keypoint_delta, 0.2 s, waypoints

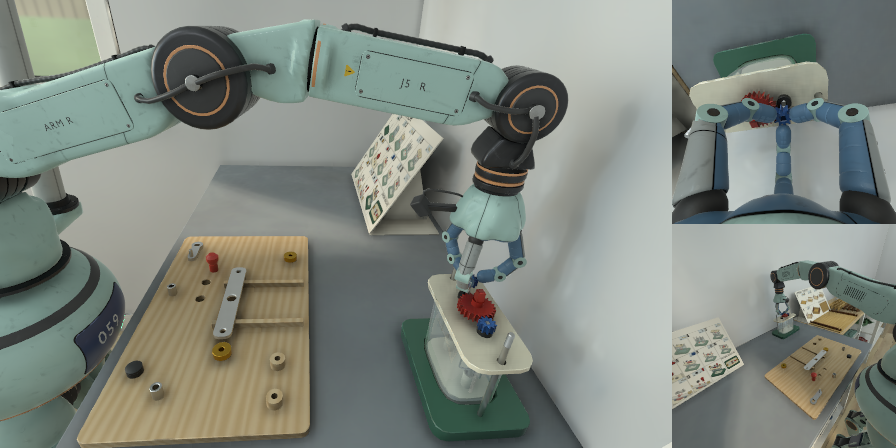R 212 323 418, 1 100 0, 58 -1 81, 17, tips 0 -18 132, 15 7 132, -14 7 132. Base. Camera 492, 2 49 87, 100 -4 0

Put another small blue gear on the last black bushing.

R501505501509500512492500487t500507495i491494493m510494492 B500500500
